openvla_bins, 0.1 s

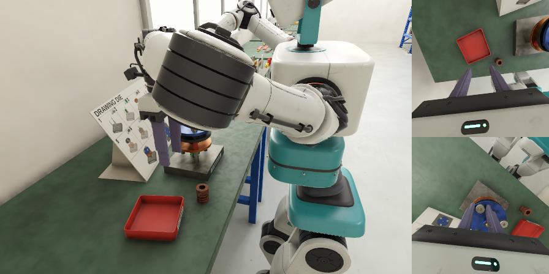R -8 -74 942, 5 88 47, 11 46 -88, 33. L -87 42 631, 5 88 47, 35 -45 82, 54. Base. Camera 1394, -5 -88 -47

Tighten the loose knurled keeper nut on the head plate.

128 128 128 126 88 107 67 128 128 128 128 128 128 108 128 128 128
